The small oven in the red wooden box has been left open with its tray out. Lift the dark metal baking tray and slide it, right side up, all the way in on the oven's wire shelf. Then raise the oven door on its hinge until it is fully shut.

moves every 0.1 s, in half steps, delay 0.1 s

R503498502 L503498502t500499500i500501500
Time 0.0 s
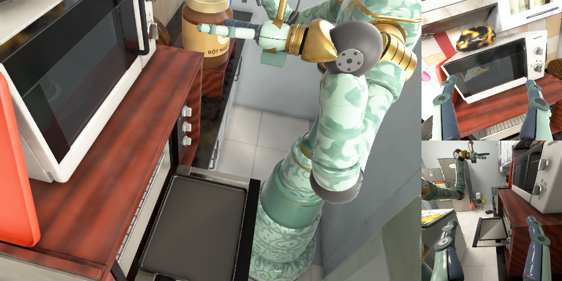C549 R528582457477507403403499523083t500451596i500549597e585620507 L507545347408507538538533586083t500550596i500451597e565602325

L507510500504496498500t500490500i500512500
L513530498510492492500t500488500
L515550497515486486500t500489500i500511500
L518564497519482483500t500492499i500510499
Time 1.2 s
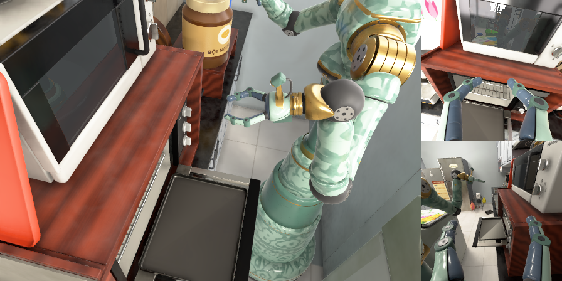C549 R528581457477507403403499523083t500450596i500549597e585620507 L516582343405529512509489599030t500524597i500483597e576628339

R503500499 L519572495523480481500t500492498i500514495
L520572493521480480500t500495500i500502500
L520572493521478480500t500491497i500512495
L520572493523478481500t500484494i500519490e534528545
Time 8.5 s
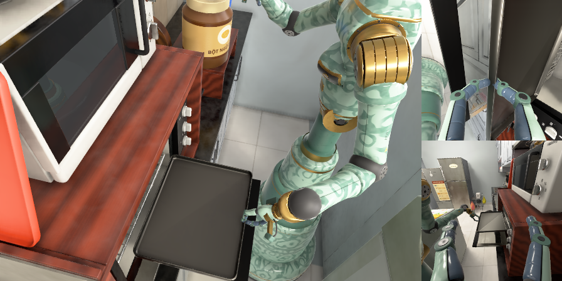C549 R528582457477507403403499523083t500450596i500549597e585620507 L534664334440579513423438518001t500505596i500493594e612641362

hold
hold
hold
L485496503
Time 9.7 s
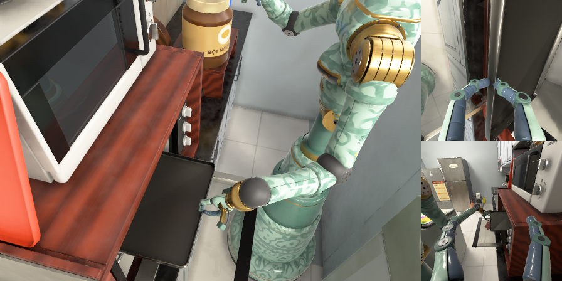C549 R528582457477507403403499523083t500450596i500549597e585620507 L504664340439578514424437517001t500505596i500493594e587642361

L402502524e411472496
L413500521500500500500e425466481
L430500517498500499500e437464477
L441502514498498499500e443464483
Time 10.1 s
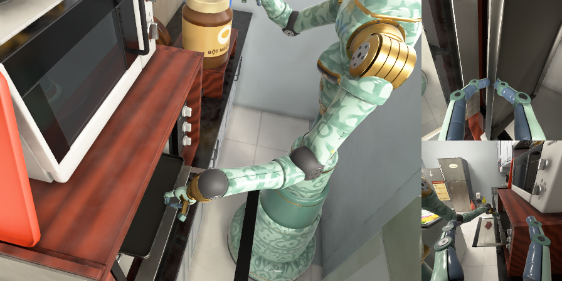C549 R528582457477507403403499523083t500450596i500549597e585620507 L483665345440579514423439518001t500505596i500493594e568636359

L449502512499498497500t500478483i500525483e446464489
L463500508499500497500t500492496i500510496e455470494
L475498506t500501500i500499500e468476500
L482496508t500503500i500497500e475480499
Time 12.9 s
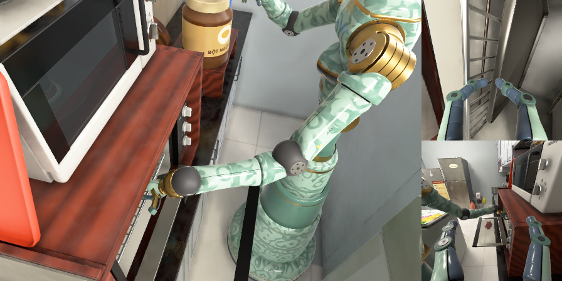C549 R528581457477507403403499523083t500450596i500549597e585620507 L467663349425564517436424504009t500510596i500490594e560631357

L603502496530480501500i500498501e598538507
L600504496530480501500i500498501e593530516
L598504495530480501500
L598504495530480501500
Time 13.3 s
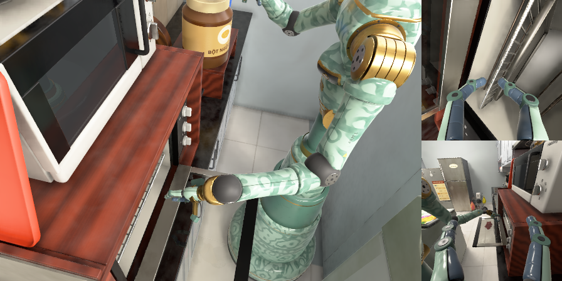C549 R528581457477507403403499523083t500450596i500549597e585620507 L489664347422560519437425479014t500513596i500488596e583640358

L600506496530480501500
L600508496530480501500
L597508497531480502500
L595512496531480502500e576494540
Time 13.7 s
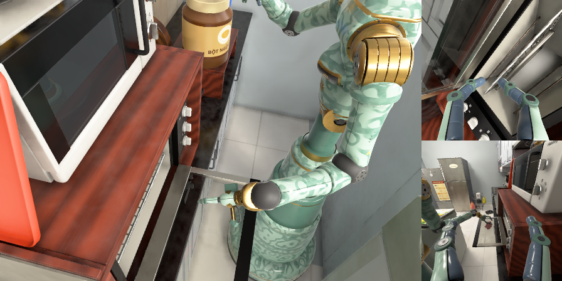C549 R528581457477507403403499523083t500450596i500549597e585620507 L510665346419555519443432454015t500513596i500487597e603643363

L594516498531480499500
L593520499531482499500
L591526500532482500500
L588532501532482500500
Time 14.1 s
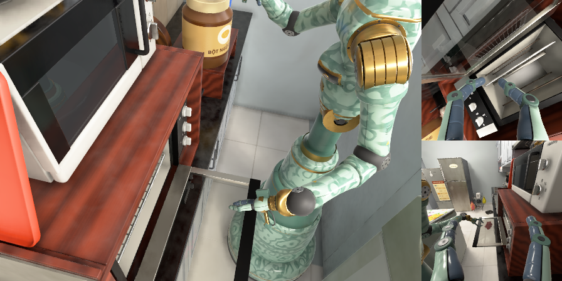C549 R528581457477507403403499523083t500450596i500549597e585620507 L530668346416551519452446431015t500513596i500487597e619640372

L585536501532484500500
L576542501532484500500
L563550503532484500500e509496528
L545560503532484500500
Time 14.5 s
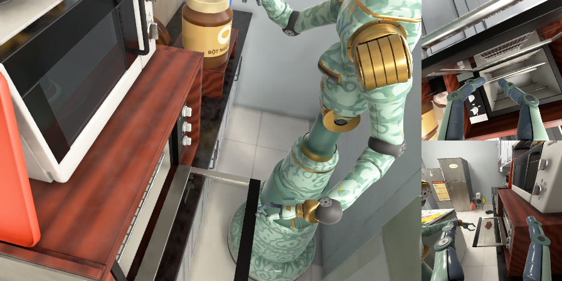C549 R528581457477507403403499523083t500450596i500549597e585620507 L548676346413546520462465415015t500513596i500487597e629636378

L527570505534484501500
L512580503532486500500
L502582501531488499500
L496568502525490501500
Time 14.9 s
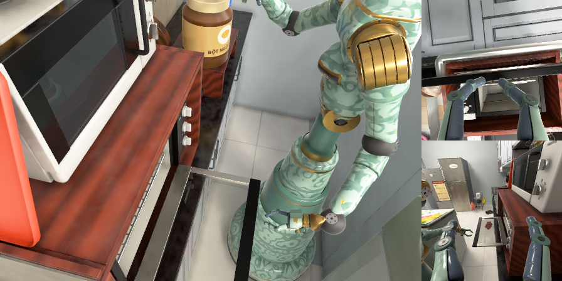C549 R528582457477507403403499523083t500450596i500549597e585620507 L555691347411540520472487405015t500513596i500487597e624639380

L498546503518492501500
L500524500
hold
hold
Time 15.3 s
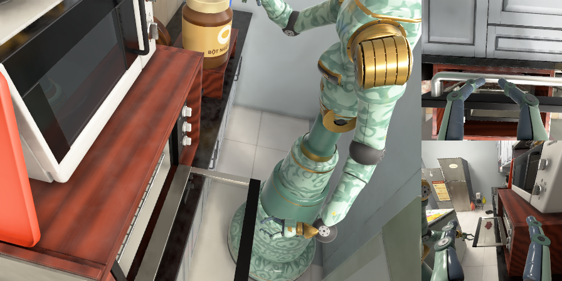C549 R528582457477507403403499523083t500450596i500549597e585620507 L554702348409537520478500402015t500513596i500487597e617642377

hold
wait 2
L501502498
hold
hold
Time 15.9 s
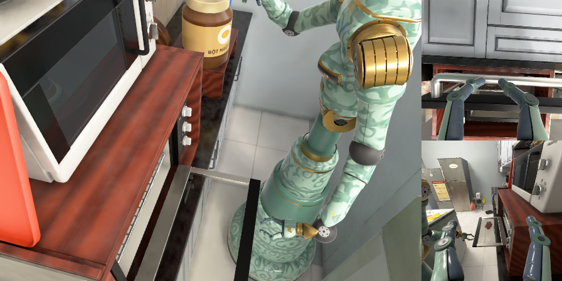C549 R528582457477507403403499523083t500450596i500549597e585620507 L554702347409537520478500402015t500513596i500487597e616642376

hold
L485506503501500498500
L466514506
L450520510
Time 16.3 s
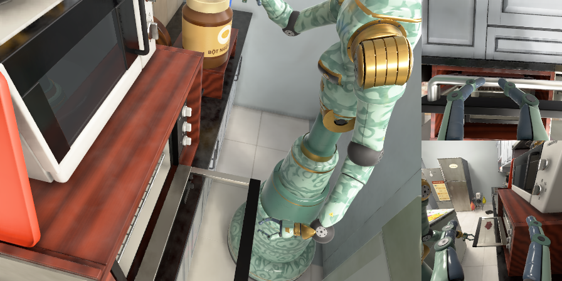C549 R528581457477507403403499523083t500450596i500549597e585620507 L551703348410538520478500402015t500513596i500487597e615642376

L442520512
L453498509
L471472506501500503500
L485446505501500505500e522496525
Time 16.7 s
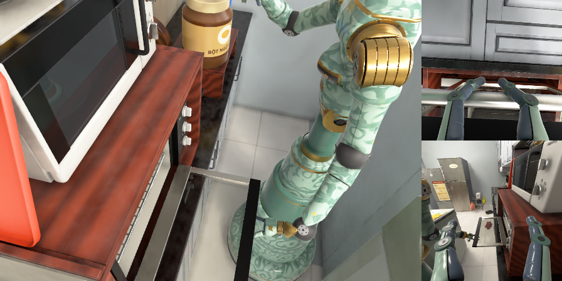C549 R528582457477507403403499523083t500450596i500549597e585620507 L541705350410538520478500402015t500513596i500487597e608644375

L484420504502500508500
L476404505502500508500
L468396507501500510500t500501500
L460394509503500511500
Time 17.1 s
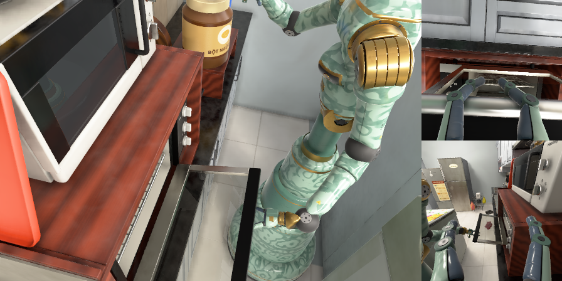C549 R528581457477507403403499523083t500450596i500549597e585620507 L538689351408533521478500402016t500513596i500487597e615642379

L454398510503500511500e508498507
L447402511501500510500e495502504
L442406512501500510500e486504496
L436412513502500508500t500499500e474508489
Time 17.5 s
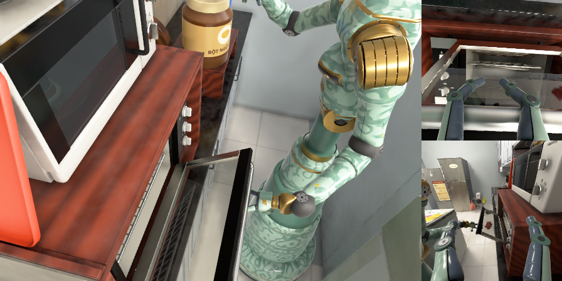C549 R528581457477507403403499523083t500450596i500549597e585620507 L528668353406525521479500402017t500515596i500487597e617642381

L433418516502500508500e462512489
L427424517502502508500e451512489
L423430517502502508500t500499500e438512491
L425438516501500505500
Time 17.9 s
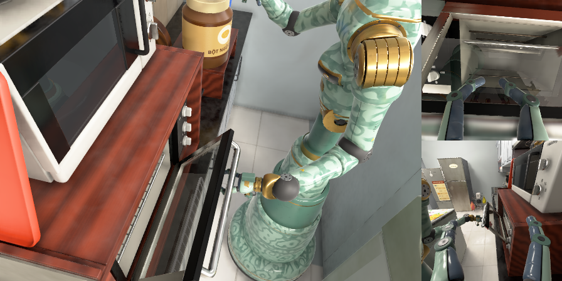C549 R528581457477507403403499523083t500450596i500549597e585620507 L513652356404519522478501402016t500514596i500487597e610644379

L431448515500500504500
L434460514i500500499
L438468514
L443476513502500501500
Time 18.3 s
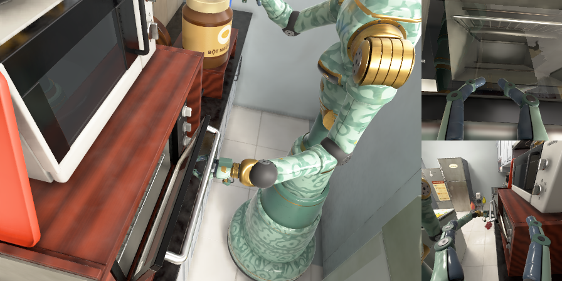C549 R528581457477507403403499523083t500450596i500549597e585620507 L498642359404516522478500402015t500513596i500487596e597645378

L449482512501500503500
L455486509t500501501i500500501
L463488508t500502501
L470490508
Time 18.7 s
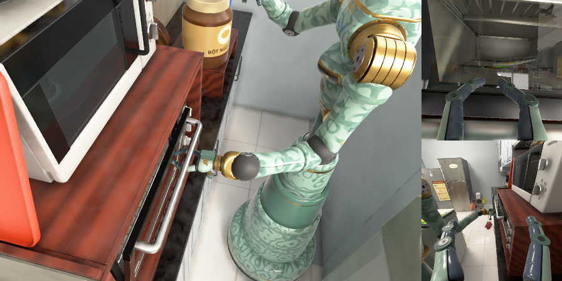C549 R528582457477507403403499523083t500450596i500549597e585620507 L488639362404515522478500402014t500512596i500487596e586645378

L475492506t500503501
L479494504
L482496503501500503500
L486498504i500499500
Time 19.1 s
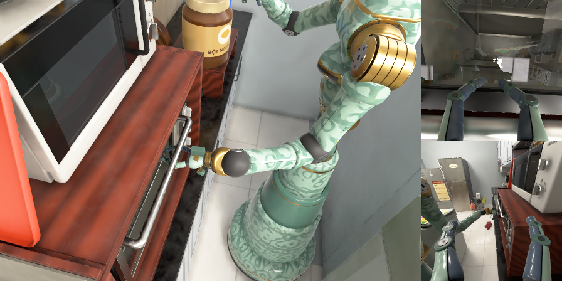C549 R528582457477507403403499523083t500450596i500549597e585620507 L482638363403515522478500402015t500514597i500487597e581644378

L489496503
hold
L495496501
hold
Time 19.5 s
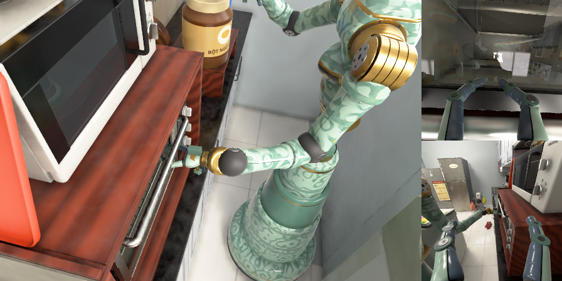C549 R528581457477507403403499523083t500450596i500549597e585620507 L481638363403514521478500402016t500514596i500487596e579643379

hold
L515498497t500515500i500486500
L539496493t500531499i500470499
L565496485t500534498i500463499
L579496480499500497500t500523499i500473499
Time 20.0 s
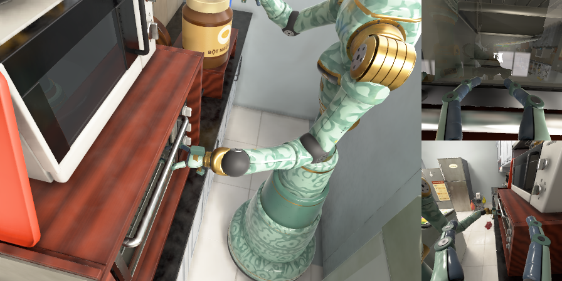C549 R527582457477507403403499523083t500450596i500549597e585620507 L484637363403514521478500402039t500526597i500477597e582644379

L584500475500500493500t500509500i500487499
L581504473499500490500t500503501
L575504475499500490500
L567504477498500492500t500501500
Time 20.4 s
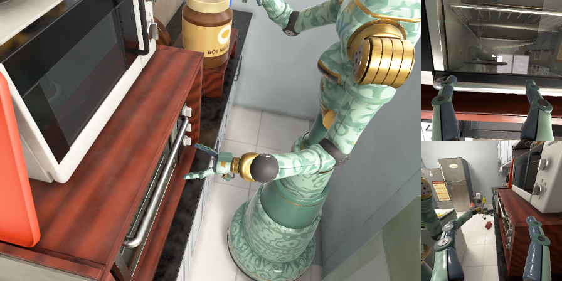C549 R528581457477507403403499523083t500450596i500549597e585620507 L501638358404519521478500402083t500549596i500450596e597645377

L551504481497500494500
L533502487499502495500
hold
L504500498500500500500
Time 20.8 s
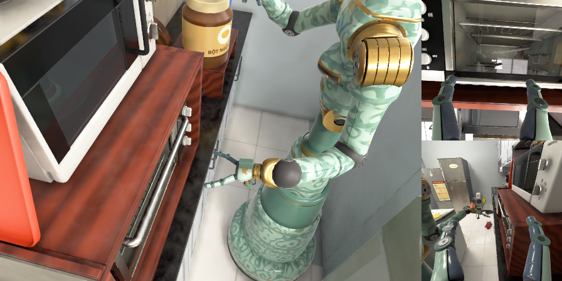C549 R528581457477507403403499523083t500450596i500549597e585620507 L512639354405524521478500402083t500550597i500451597e606644375

hold
hold
hold
hold
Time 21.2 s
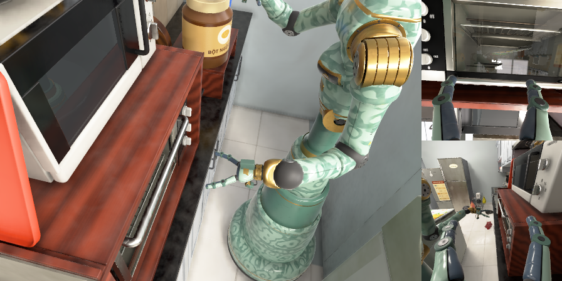C549 R528581457477507403403499523083t500450596i500549597e585620507 L512639354405524521478500402083t500550596i500451597e606644375

hold
hold
L503498499
hold
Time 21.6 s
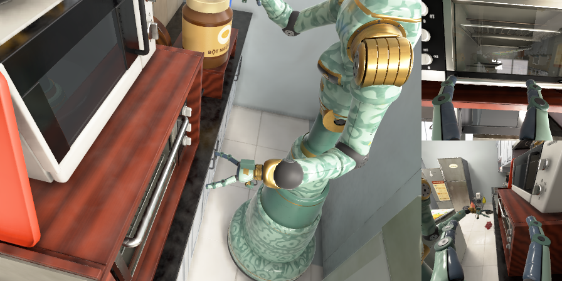C549 R528582457477507403403499523083t500450596i500549597e585620507 L512639354405524521478500402083t500550596i500451597e606644375

done
